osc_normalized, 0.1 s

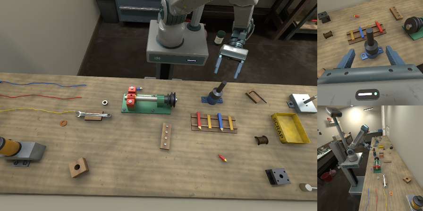R 335 263 147, 79 -22 -58, -27 -96 0, 80. Camera 807 -51 658, -48 1 -88, -5 100 4

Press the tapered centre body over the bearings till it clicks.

[-0.040, 0.013, 0.029, 0.000, 0.000, 0.000, -0.46]
